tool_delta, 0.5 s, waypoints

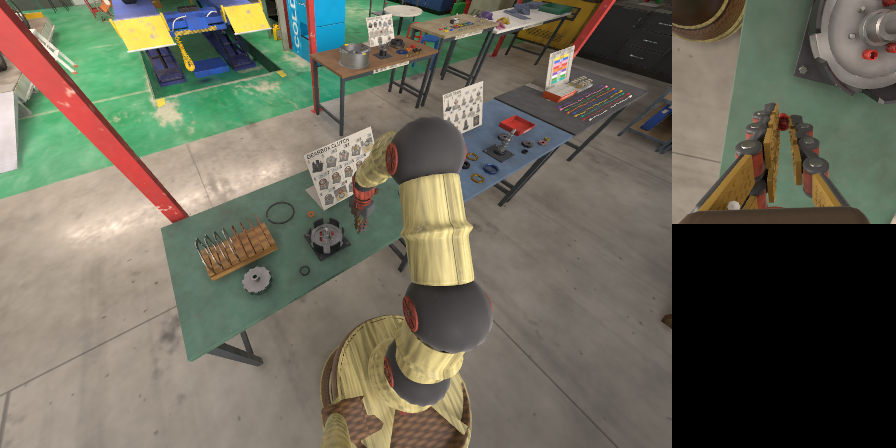R 103 797 563, 2 100 0, -75 1 66, 9. Base. Camera 928, 0 81 59, 100 0 0

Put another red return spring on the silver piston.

R602588497500501472491
